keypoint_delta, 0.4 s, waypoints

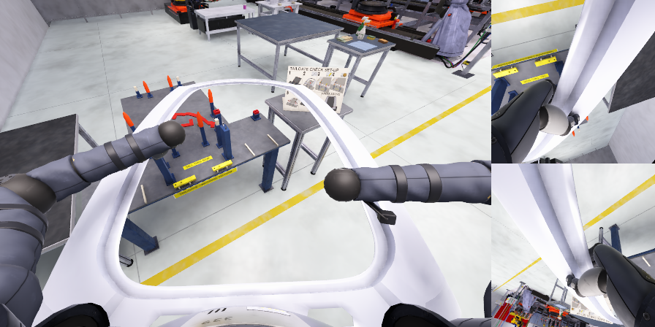R 366 441 320, 79 4 61, -6 100 2, 10, tips 17 46 122, 21 70 127, 4 72 127, -12 75 122, -28 85 110. L -370 439 461, -84 5 54, -4 -100 3, 6, tips 14 -42 122, 18 -62 127, 4 -64 127, -13 -68 122, -29 -68 110. Base. Head 0 50. Camera 927, 0 77 64, 100 0 0

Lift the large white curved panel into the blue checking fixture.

R497492497500506500501486501t503528483i499472491m500483494r500493499l500500500 L501490496500504500499492502t507470482i502527489m501515494r501508498l502506499 B627506553
